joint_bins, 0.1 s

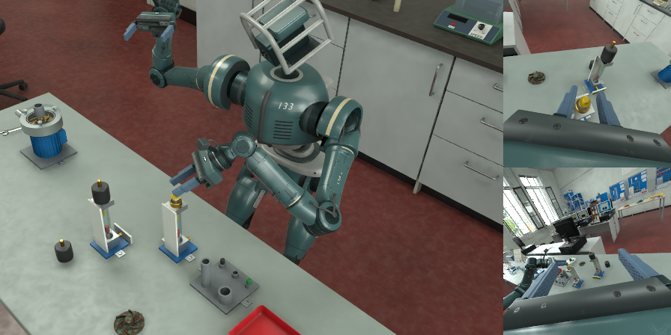R joints -12 69 97 129 -67 82 21, 253 -373 449, 92 37 -8, 36 -93 -11, 110. L joints 66 20 -44 110 -133 81 26, 536 -8 238, 65 -54 -54, -64 -77 0, 36. Torso joints 291. Base. Camera 1324 735 1151, -66 -43 -62, -58 82 5

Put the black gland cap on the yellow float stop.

128 128 128 128 128 128 128 255 130 134 134 131 134 133 128 84 128 128 128 128
